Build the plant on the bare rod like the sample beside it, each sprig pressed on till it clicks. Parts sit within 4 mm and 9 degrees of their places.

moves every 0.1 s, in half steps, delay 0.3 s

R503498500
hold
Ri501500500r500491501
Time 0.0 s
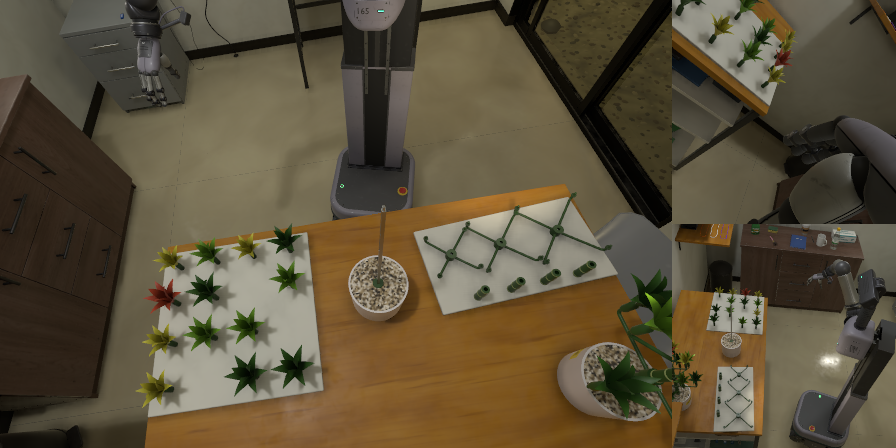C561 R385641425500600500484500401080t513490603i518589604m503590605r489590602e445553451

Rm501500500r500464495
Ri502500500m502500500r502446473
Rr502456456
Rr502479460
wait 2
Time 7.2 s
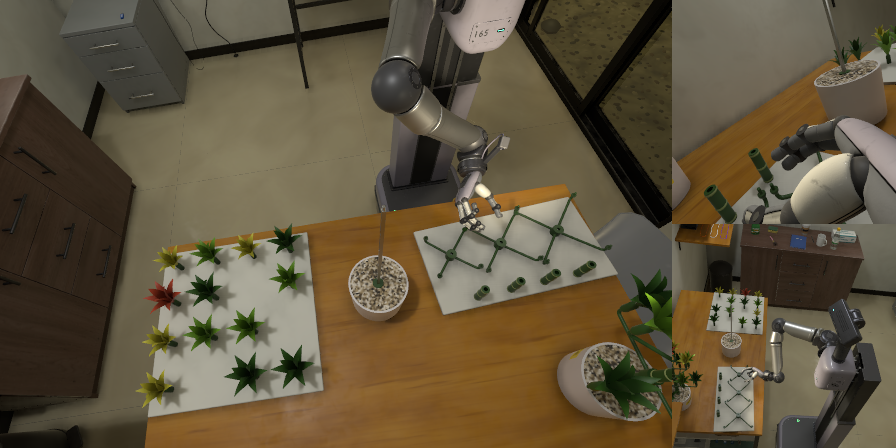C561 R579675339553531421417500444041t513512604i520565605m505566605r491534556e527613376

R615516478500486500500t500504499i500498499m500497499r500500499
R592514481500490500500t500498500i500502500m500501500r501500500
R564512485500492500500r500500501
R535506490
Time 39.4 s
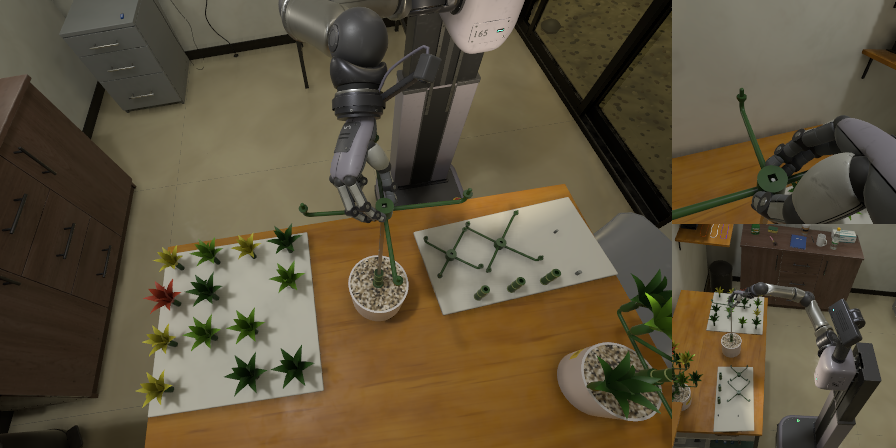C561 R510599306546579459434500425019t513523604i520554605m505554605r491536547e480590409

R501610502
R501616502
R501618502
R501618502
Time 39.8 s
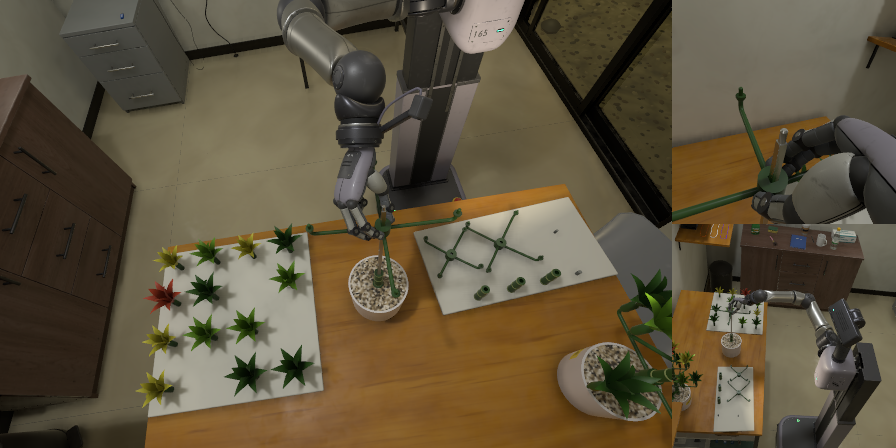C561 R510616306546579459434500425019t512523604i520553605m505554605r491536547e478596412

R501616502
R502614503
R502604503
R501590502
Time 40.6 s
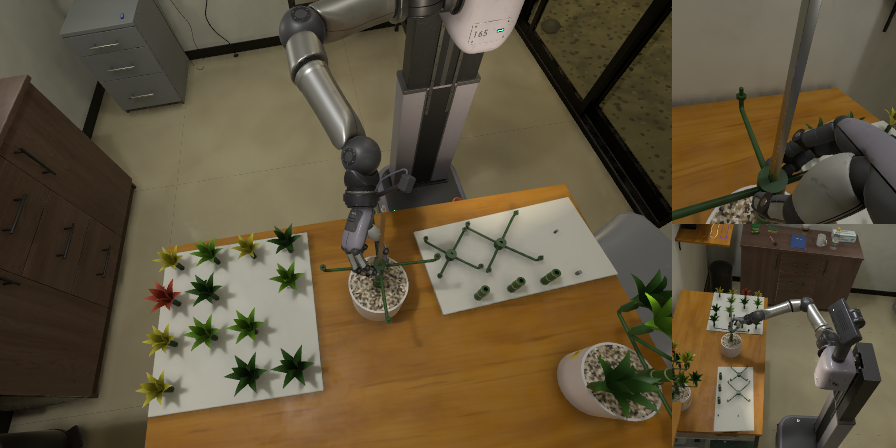C561 R509654306546579459434500425019t512523604i520553605m505554605r491536547e478603411

hold
R502498503
hold
hold
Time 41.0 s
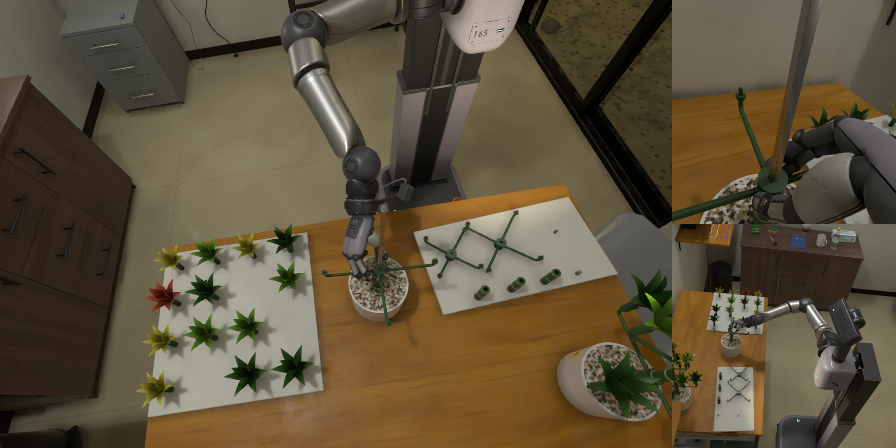C561 R510657306546579459434500425019t512523604i520553605m505555605r491536547e478604410

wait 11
R501498502
hold
hold
Rt500505499i500498500m500498500
R500496500t500501500i500499500m500499500
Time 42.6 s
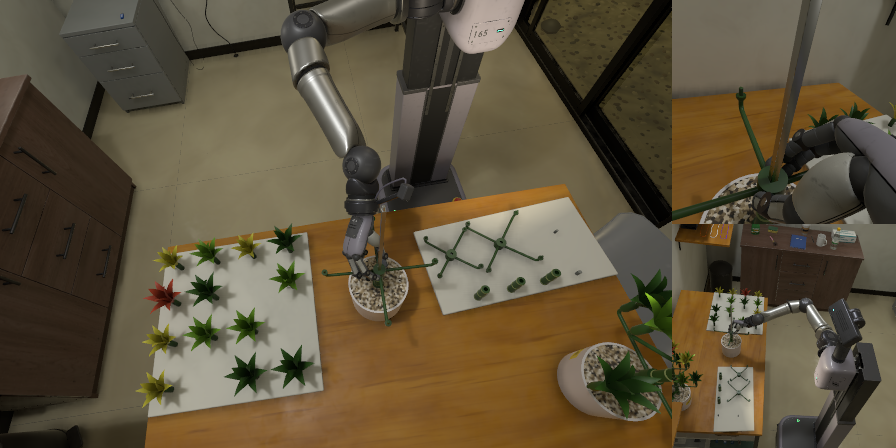C561 R510657306546579459434500425019t512523604i520553605m505555605r491536547e478604410

R493484508t500499500i500501500m500501500
R484470515499502498500t500497500i500502500m500502500
R474462525t500497500i500504500m500504500
R468464533499504498500t500497500
R455482546499512498500t500498500i500504500m500503500r500499503
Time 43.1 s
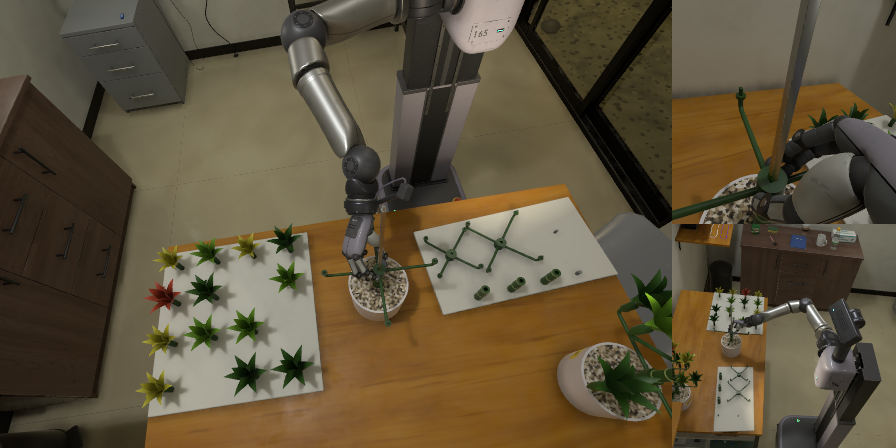C561 R509656307546579459434500425021t512521605i520555606m505556606r491536547e477604412

R440500560498522497500r500499504
R427518575493530495500r500499504
R418528587491534492500r500499504
R419538597487534490500r500499504
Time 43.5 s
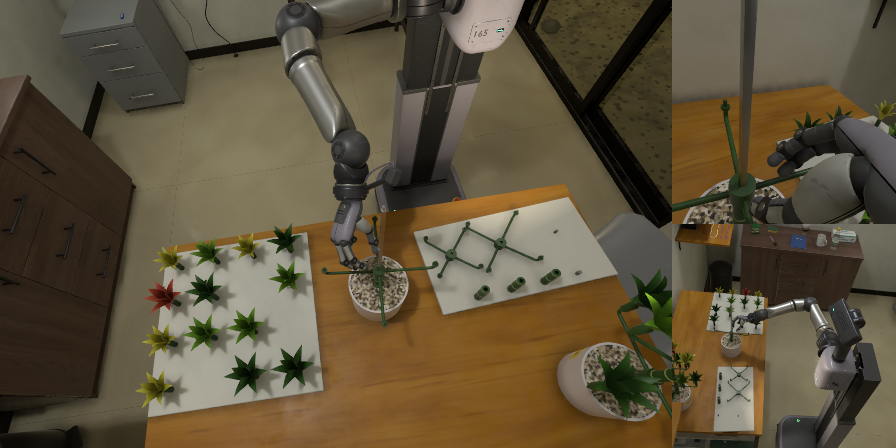C561 R503651312546578457432500427027t512518605i520558606m505559606r491536548e474604418

R422542602484532490500
R428548605484528490500m500500499
R433550606483526491500r500500501
R435554605484528492500
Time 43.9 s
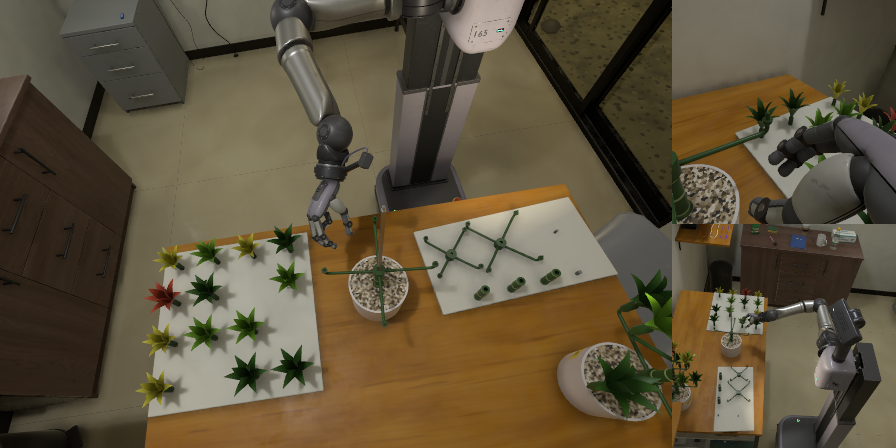C561 R487656328539573443417500444029t512518605i520560606m505560606r491534554e469609439

R436558603484530492500
R436564596485532494500
R436570586485534494500
R437578559485536497500
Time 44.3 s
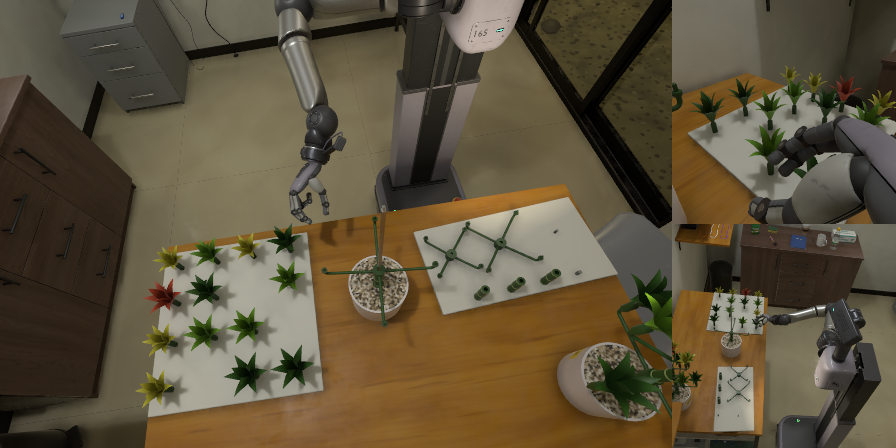C561 R476664344533565432410500457029t512518605i520560606m505560605r491534555e470613454

R440582527485536497500
R449582487486532498500
R458576457489528499500
R474558444493520501500e517570438
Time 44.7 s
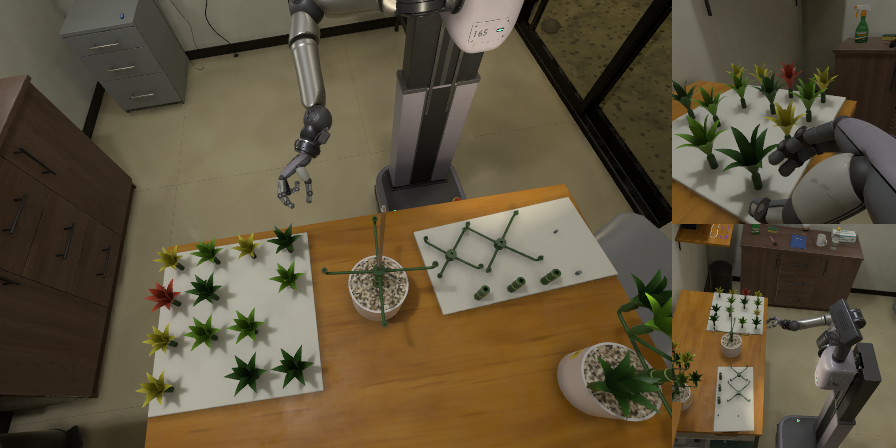C561 R462678359518556419402500479029t512518605i520560606m505560605r491534555e477628469

R488536449497512500500e514548446
R498516468e507524467
R500504487500502500500e500508484
hold
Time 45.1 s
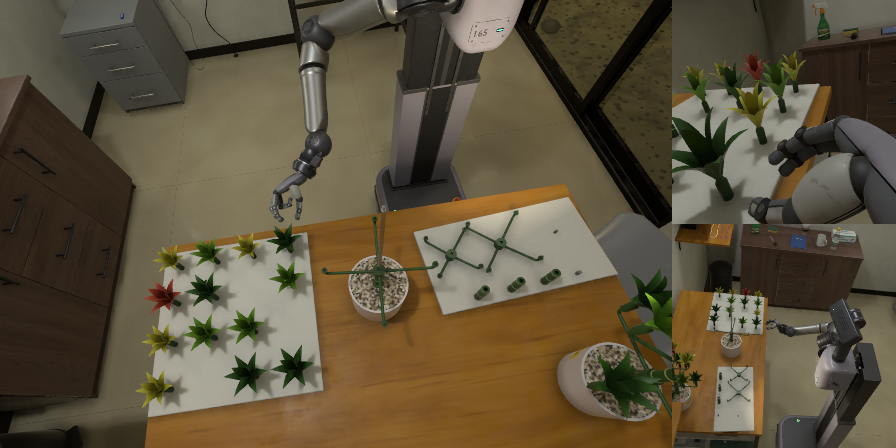C561 R455690353505550414400500494029t512518605i520560606m505560605r491534555e481641459

hold
hold
hold
hold
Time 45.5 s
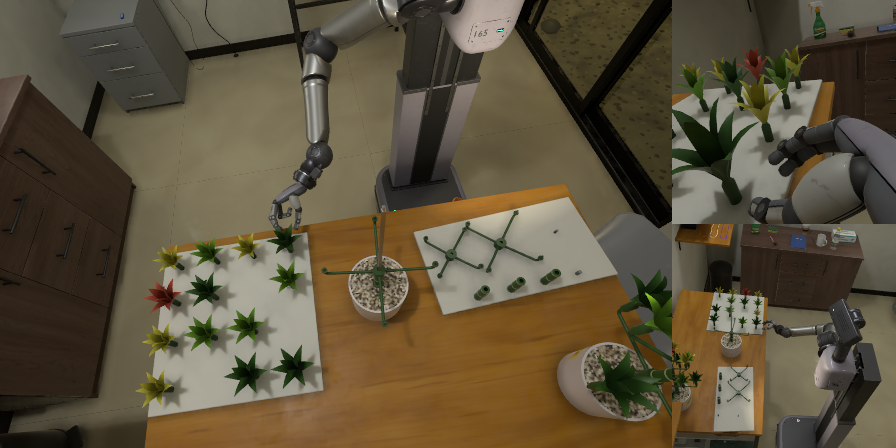C561 R455692350504550414400500496029t512518605i520560606m505560605r491534555e481642458

R502498499
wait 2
R504506479
R508514461
R509520447
R508520448
R505516455
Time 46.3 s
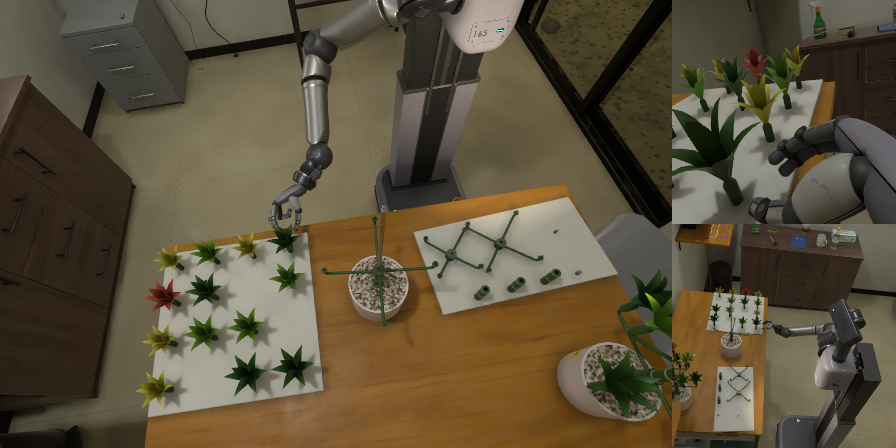C561 R455693347504550413400500496029t512518605i520560606m505560605r491534555e481643455

R504512466
R504508479
hold
hold
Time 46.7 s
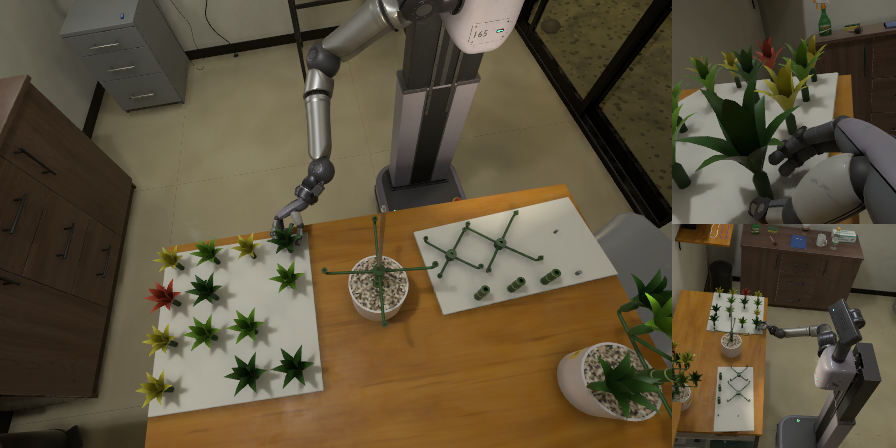C561 R455696339504550413400500496029t512518605i520560606m505560605r491534555e483647447

Rt501505500i500495500m500496500
Ri500494500
Rt500505500i500494500m500496500
Rt500505500i500494500m500496500
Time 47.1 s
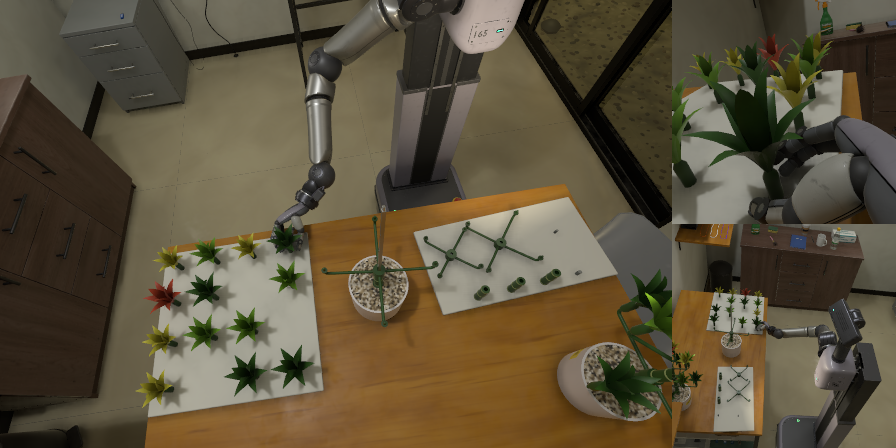C561 R456697338504550414400500496029t512518605i520560606m505560605r491534555e483648445

Rt500504500i500494500m500496500
Rt500504500i500494500m500496500
Rt500505500i500494500m500496500
Rt500505500i500495500m500496501
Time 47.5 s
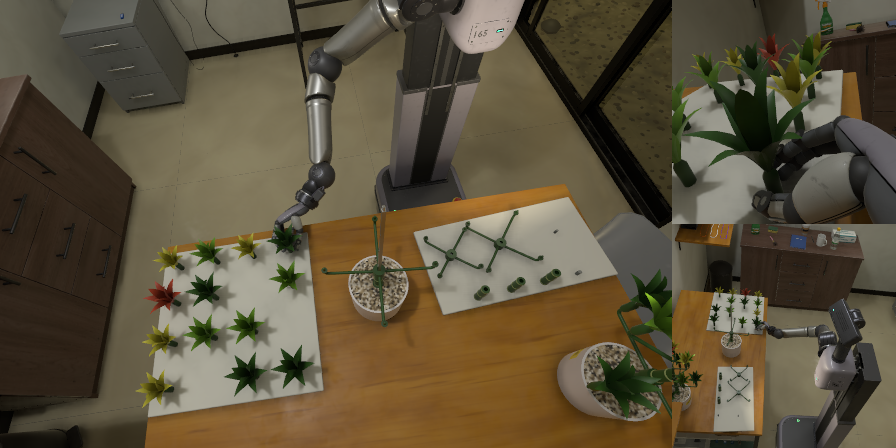C561 R456697338504550414400500496015t513525605i520551606m505554605r491534555e483648445

Rt500501500i500499499m500496500
Rt500502500i499496499m500499500
Rt500507498i499494498m500498498r500500499
R503498500t501511497i498492498m500496498r500500497
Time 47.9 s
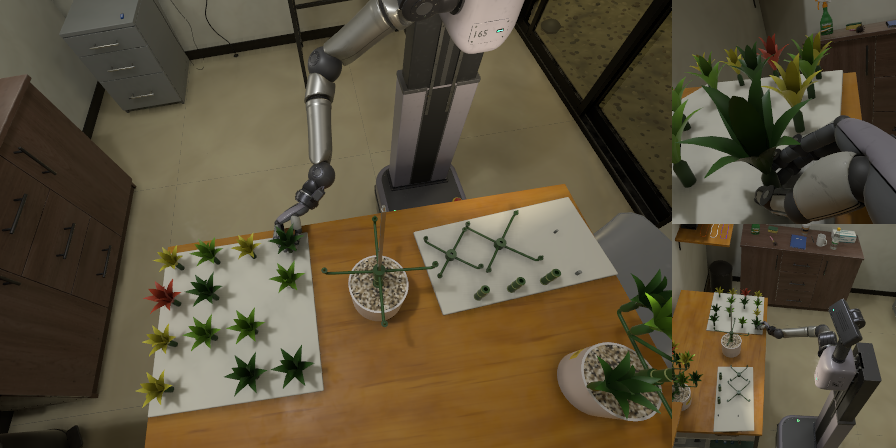C561 R456697338504550414400500496009t513528605i521548606m505550606r491534555e483648446

R503496500t501512496m500496498
R503484500i498492497m499495498
R503472500r500500498
R500460500r500500498
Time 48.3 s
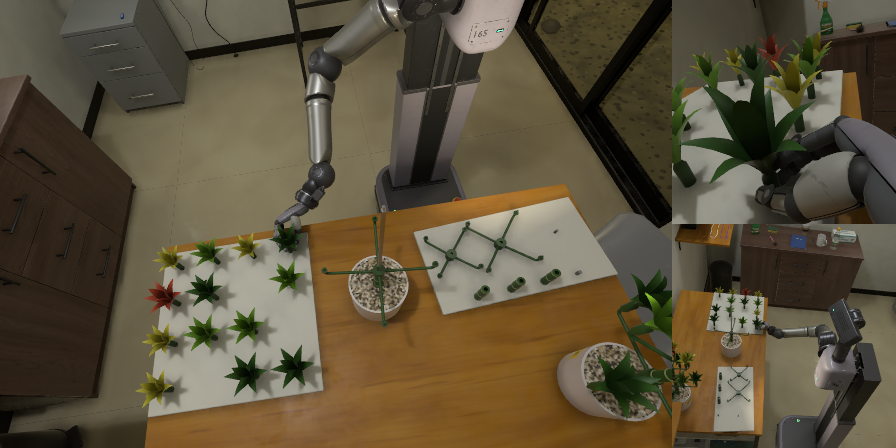C561 R456696338504550414400500496007t512529605i520547606m506550605r491534553e483647446

R500458500r500500498
R502468499
Ri498494498r500500498
R503494500
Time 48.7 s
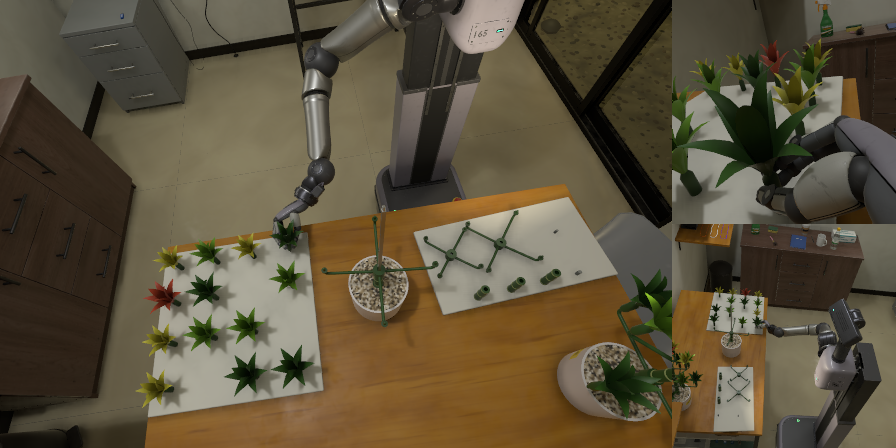C561 R456692338504550414400500496006t512529605i520546606m505549605r491534551e481645446

hold
Rt502511497r500501498
R503496500
R503478500e497492505
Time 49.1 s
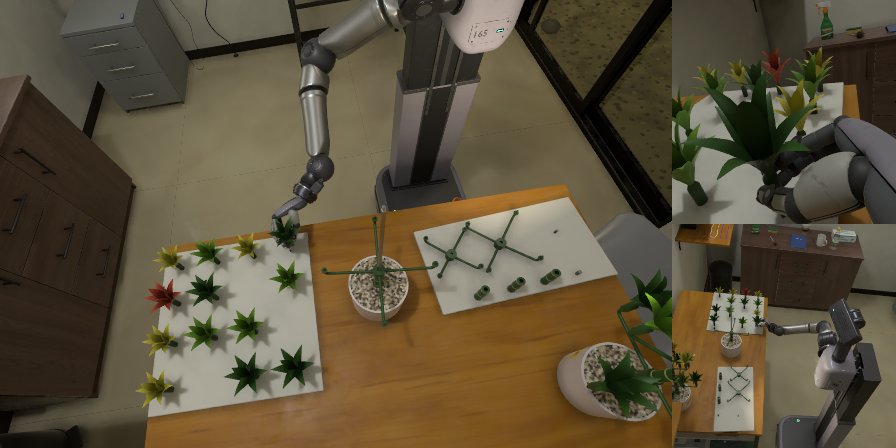C561 R456689338504550414400500496006t512529604i520546606m505549605r491534549e479642447

R503456500
R507424499r500501499
R516400498
R525382496e472440509
R531374494502500499500e479450509
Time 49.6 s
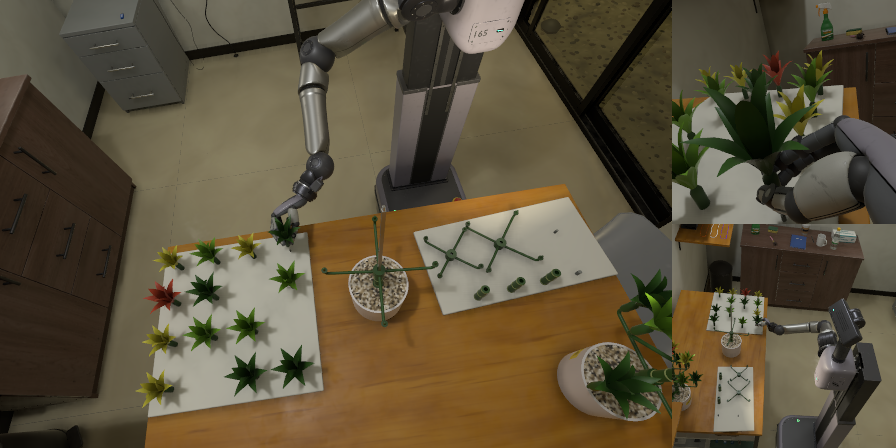C561 R456686338504550414400500496005t512529605i520546606m505549605r491535547e479641447

R533370494e486462508
R536370494
R538370496
R539372495500500497500
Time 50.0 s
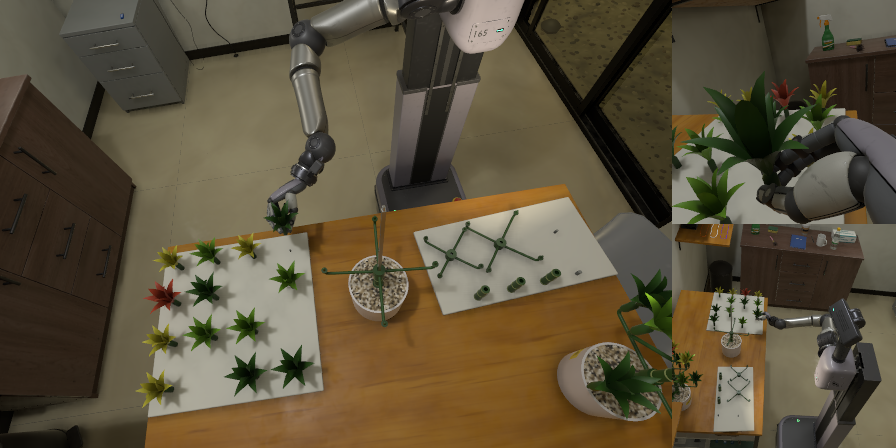C561 R460664337504550414400501496005t512529605i520546606m505549605r491536547e473629449

R542372492500502497500
R547372491
R551374490502504499500
R558378490
